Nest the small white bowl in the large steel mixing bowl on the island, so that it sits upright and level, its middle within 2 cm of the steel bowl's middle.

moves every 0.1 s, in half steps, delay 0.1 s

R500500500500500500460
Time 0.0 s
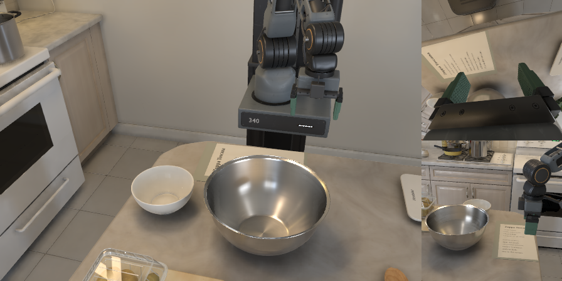C533 R560623468501600499596499473094e551538544

R492502498500498500460
R480502495502496501460
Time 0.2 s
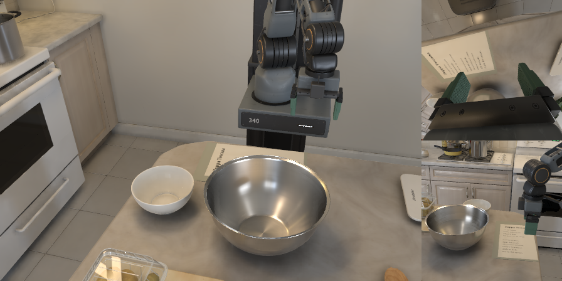C533 R559623468501600499596499474094e551538543

R463506490501492503500
R447508482502486505460
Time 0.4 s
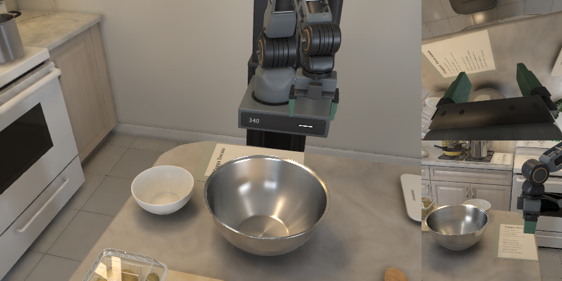C533 R556624467500600500597500476080e550539542

R429512476501480507460
R414514471502474510500
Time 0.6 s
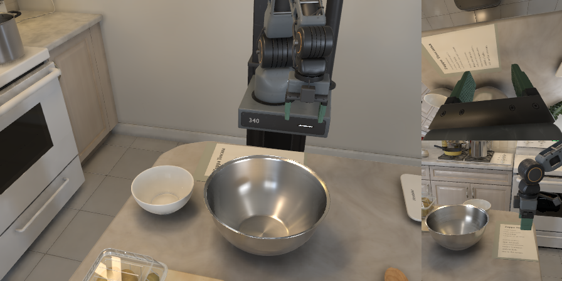C533 R549625464497600500599503483062e549539540

R405516472502470510500
R402516468499468511500
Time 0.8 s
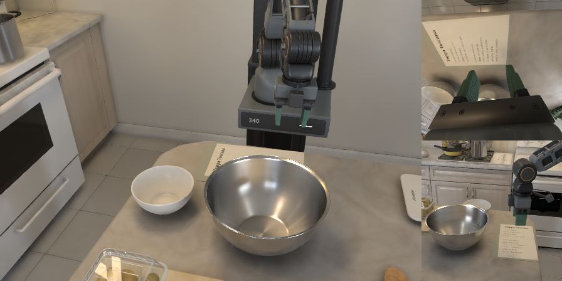C533 R539627461494600501600506494044e547541536

R402514468499468513500
R404514469499468513500
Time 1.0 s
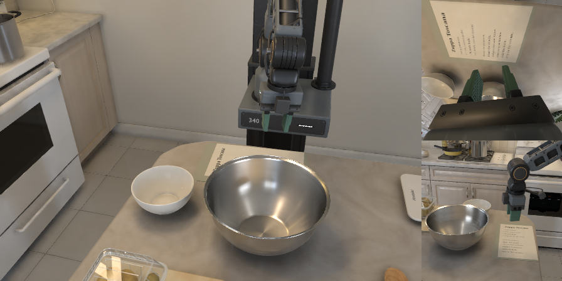C533 R529628458490599499599510506040e545542532

R408516471499466513500
R409516469497466512500
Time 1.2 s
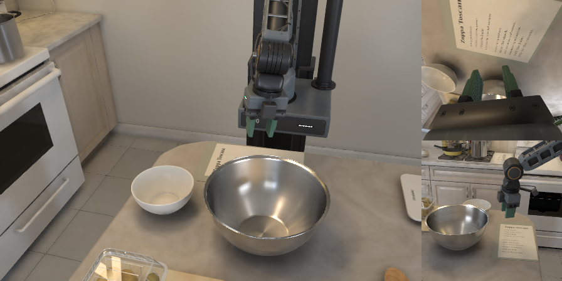C533 R519630455486599498597514518040e542543529

R407516468497466512500
R403516466497466512500
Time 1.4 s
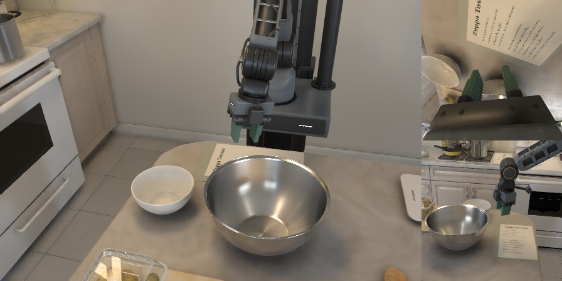C533 R509631452483598495594518529040e539545526

R403516466495468511500
R407516468493470510500
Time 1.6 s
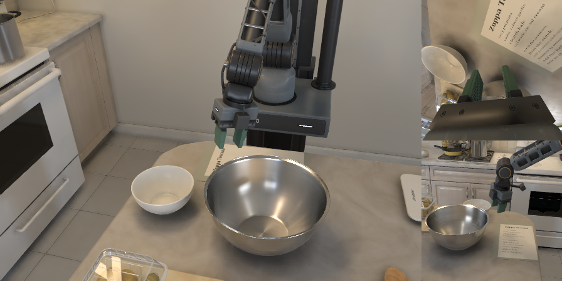C533 R499633448480598491589522540040e535548523

R417514470494474508500
R428512474497480507500
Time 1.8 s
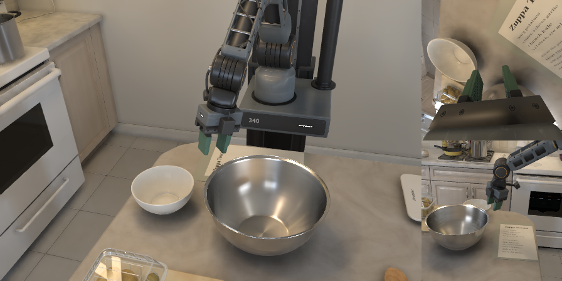C533 R490635445478597487584526548040e532550520

R446510479497484505500
R460508486496490505500
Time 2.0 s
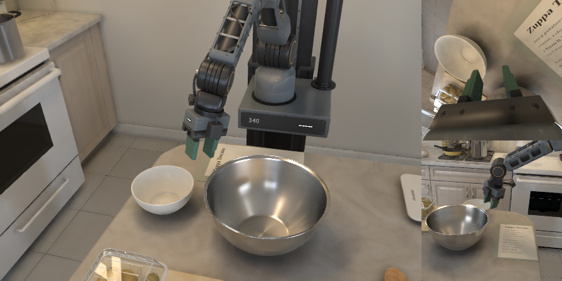C533 R484636443477596485580527553040e529552518

R476504491497494503500
R489502495
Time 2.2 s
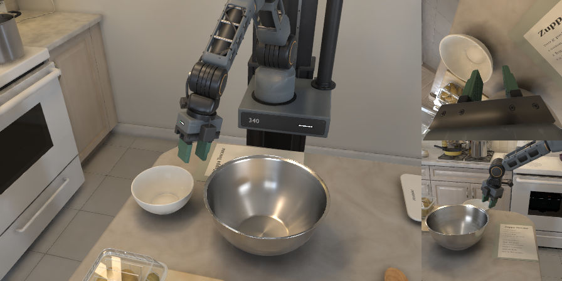C533 R481636442476596483579529554040e527553517

R496502498
hold
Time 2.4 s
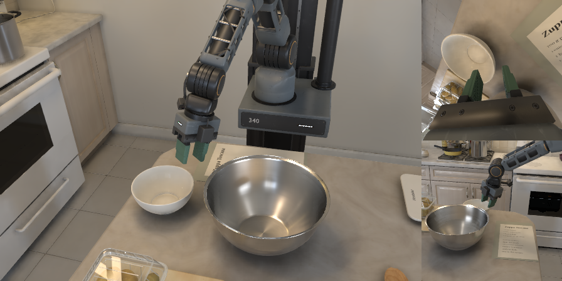C533 R480636442476596483579529555040e527553517

hold
R500502500
R501514498
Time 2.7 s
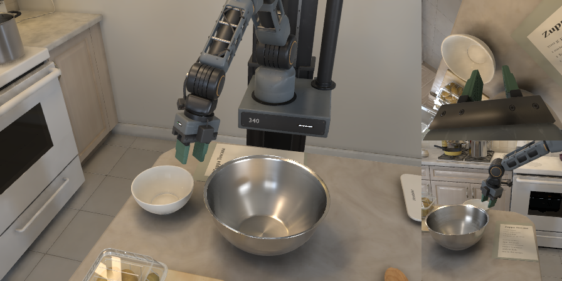C533 R480637442476596483579529554040e527553517

R500530496
R494544493
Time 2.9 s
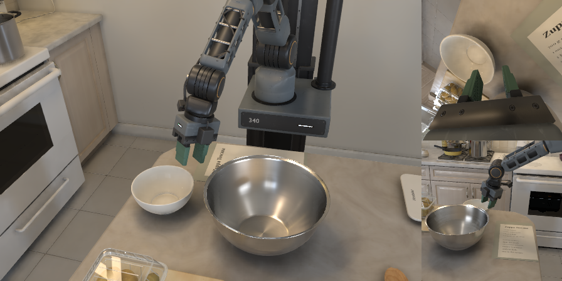C533 R480640441476596483579529554040e526554516

R491550491500500500460
R490544493
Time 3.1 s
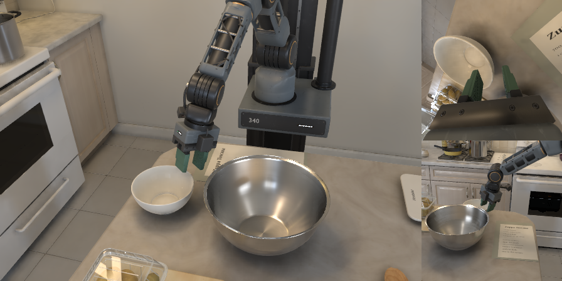C533 R479645440476596483579529554040e525557513

R492532494
R495516497
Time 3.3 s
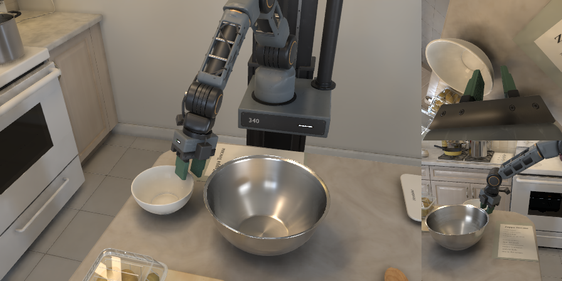C533 R478648439476596483579529554026e524559511

hold
hold
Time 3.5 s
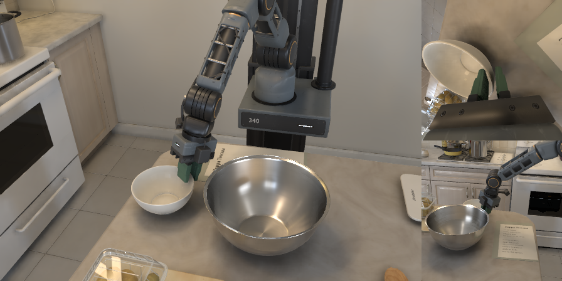C533 R478649439476596483579529554008e524559511

hold
hold
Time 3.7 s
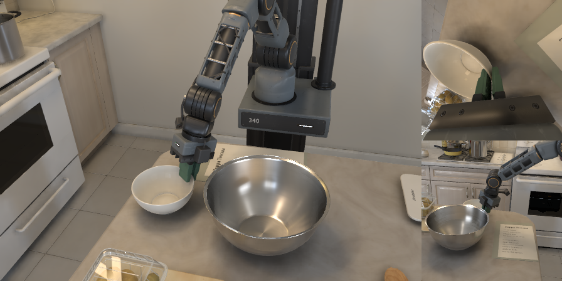C533 R478649439476596483579530554006e524559511

hold
R503490499
R503476497
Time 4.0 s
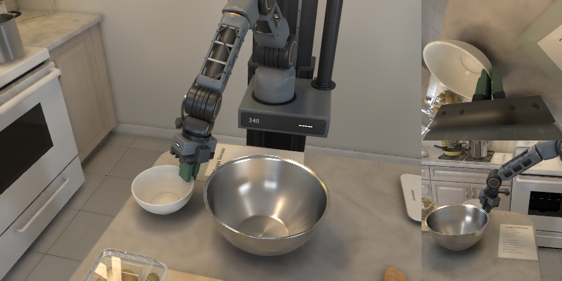C533 R478649439476596483579530554006e524559511

R504456495
R509442495
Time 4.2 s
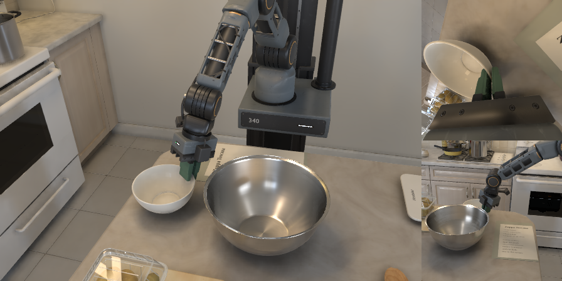C533 R478646439477596484579528554006e525558512

R514424493
R518410489
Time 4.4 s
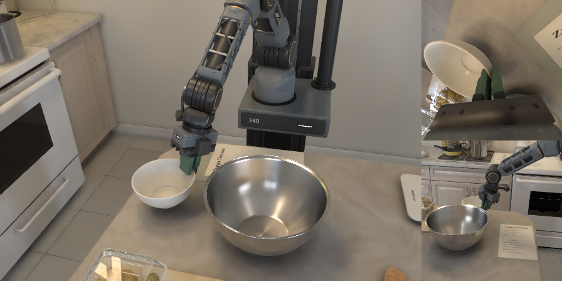C533 R480640439477596484579528554006e526555514

R527404484
R539408478
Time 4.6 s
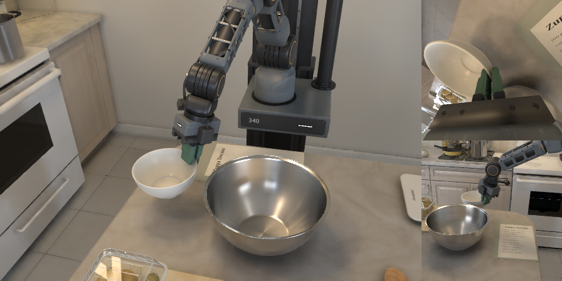C533 R482630438477596484579528555006e529553516

R554418470
R568430463
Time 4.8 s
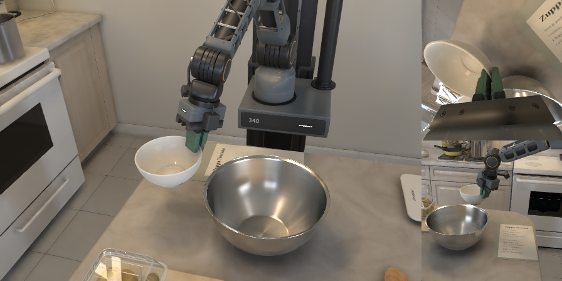C533 R487621435477596484579528555006e531552517

R579452457
R587468454
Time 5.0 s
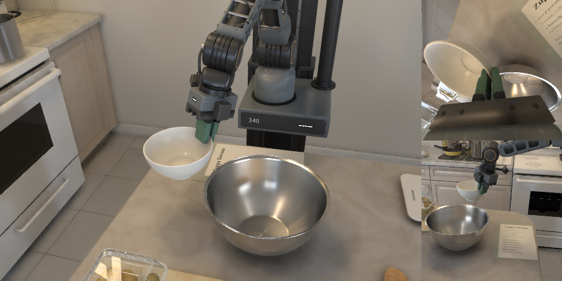C533 R494614431477596484579528555006e535552516

R592486452
R593496450
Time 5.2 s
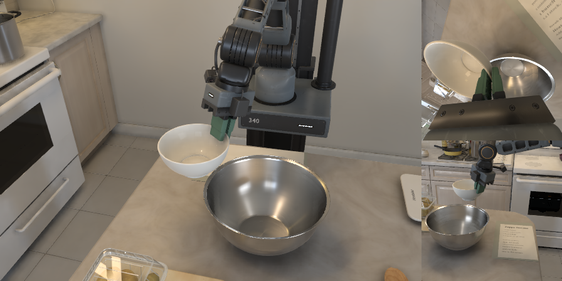C533 R504611426477596484579528555006e538553513

R591502451
R587506454
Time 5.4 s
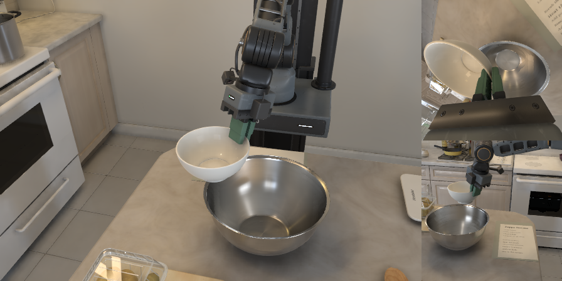C533 R514612421477596484579528555006e541555510

R578508461
R564508466
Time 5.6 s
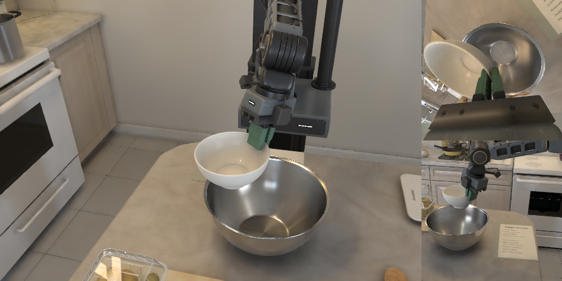C533 R523612416477596484579528555006e544558506

R547506475
R532504484
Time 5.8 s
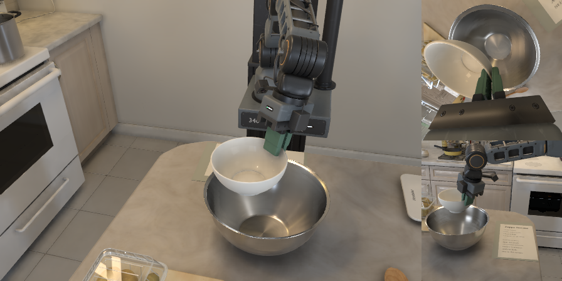C533 R529613413477596484579528555006e546561504

R519502491
hold
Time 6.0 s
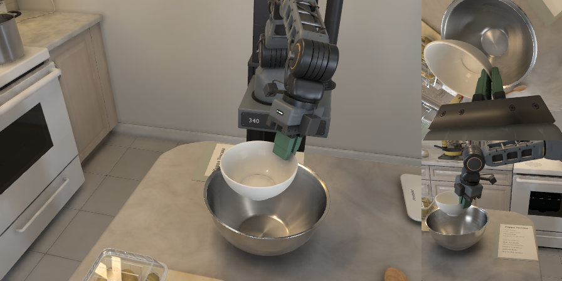C533 R532614411477596484579528555006e547562503

R501498498498500504500
hold
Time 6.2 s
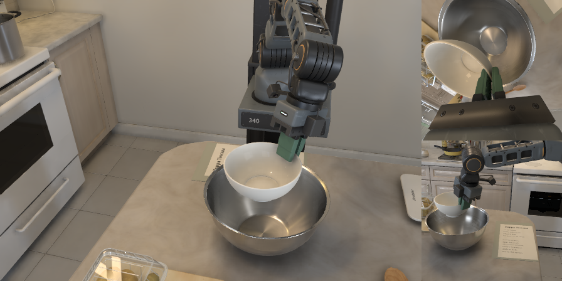C533 R532614411477596484579528555006e547562503

hold
hold
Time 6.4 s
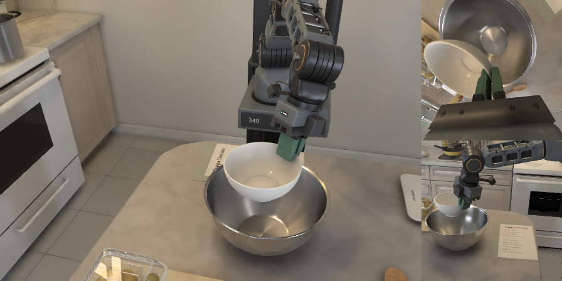C533 R532614411476596484578529555006e547562503

R499510502500500500500
R498528504502500496500
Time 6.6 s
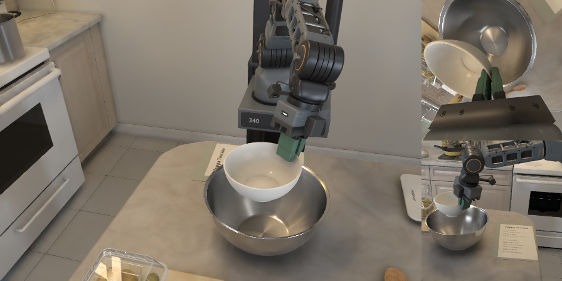C533 R532615411476596484579529555006e547562503

R497548503503500493500
R494562499506500492500
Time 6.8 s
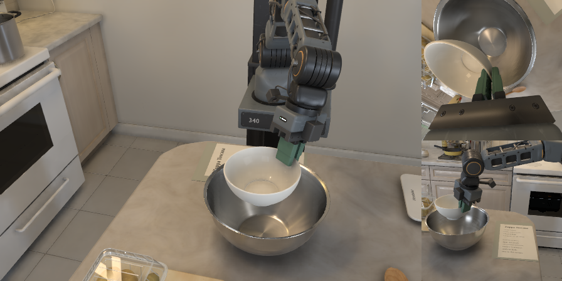C533 R532620411479597485579526555006e547563502

R494572499507500490500
R497576501507500490500
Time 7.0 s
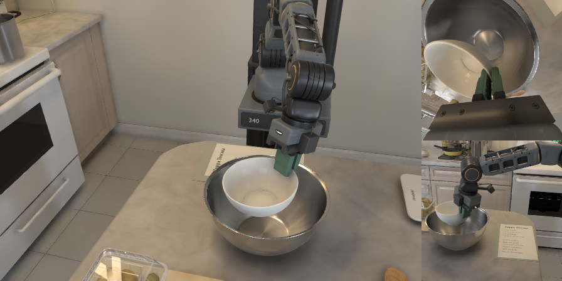C533 R531628411483598488580521556006e545565499

R499568502506500492500
R499554502505500494500
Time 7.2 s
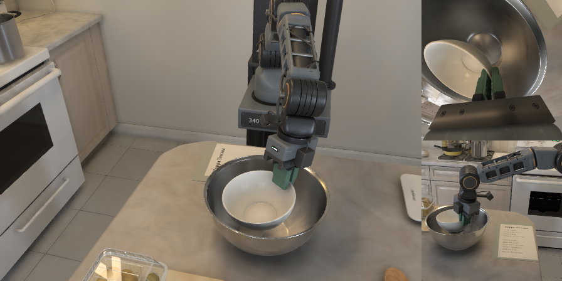C533 R531636411487599491581516557006e545568497

R502540501
R501530503502500496500
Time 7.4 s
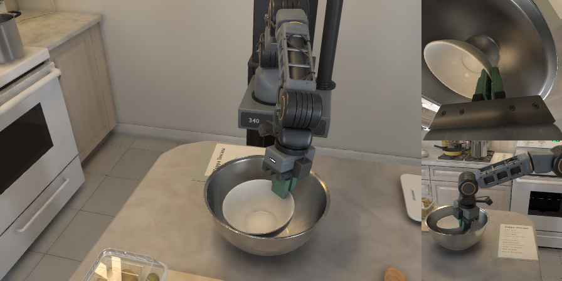C533 R531641411489599492581514557006e544570496

R505522504503500495500
R505522504505500494500
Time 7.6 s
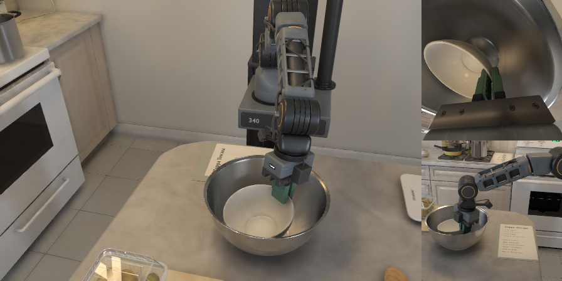C533 R532643411491599493581511557006e544571495

R508522506506500492500
R512528508509500489500
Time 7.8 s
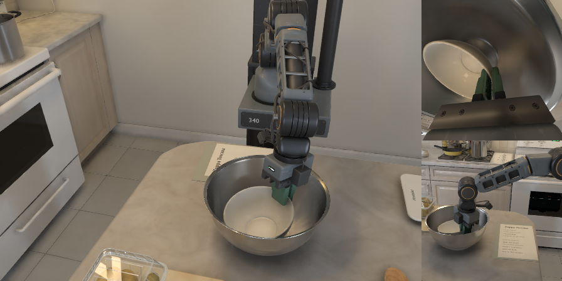C533 R533644412492600494582510557007e544572495

R510528507510500487500
R506528507510500487520
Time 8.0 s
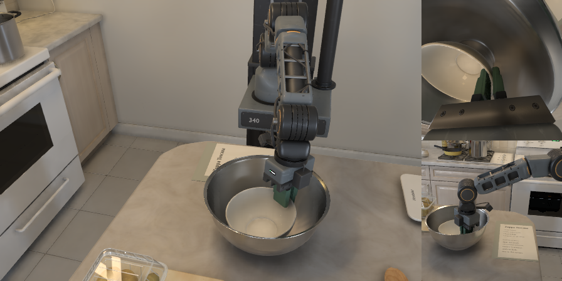C533 R534646412496600497582505557009e543573494

R502522505
hold
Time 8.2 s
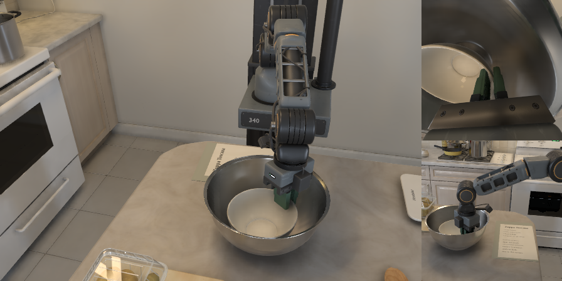C533 R534648413498600499582502557014e543575493

hold
hold
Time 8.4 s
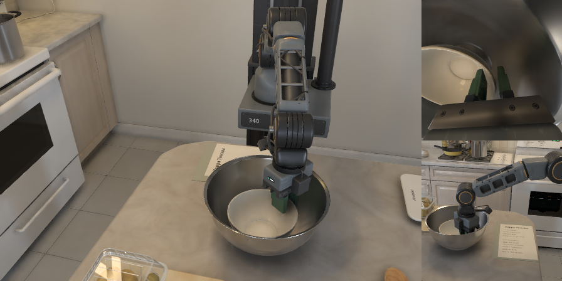C533 R534649413499600500582501557028e543575493

hold
hold
hold
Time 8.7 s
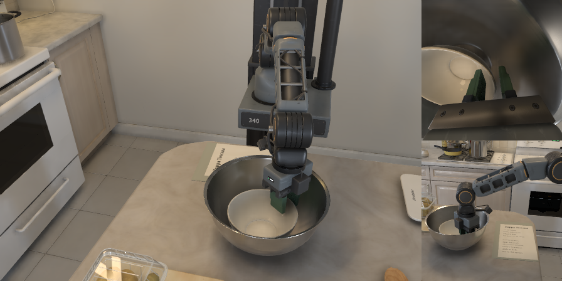C533 R534649413500600500582500557028e543575493

R500488500
R500472500500500500540
